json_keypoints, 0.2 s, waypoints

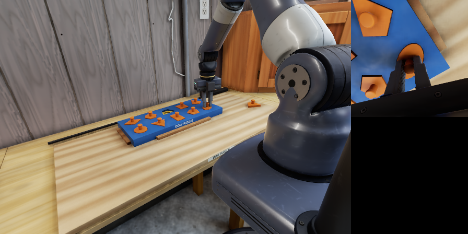R 513 -138 63, 0 0 -100, -33 -95 0, 17. Base. Camera -75 392 372, 78 -47 -42, -54 -84 -6
{"arm": {"points": [512.4, -138.0, 182.9, 518.5, -120.5, 63.0, 506.6, -155.1, 62.9]}, "base": [0.0, 0.0, 0.000]}

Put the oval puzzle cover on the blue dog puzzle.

{"arm": {"points": [513.0, -138.0, 182.4, 520.9, -115.2, 62.5, 505.4, -160.2, 62.4]}, "base": [0.2, -0.1, 0.000]}
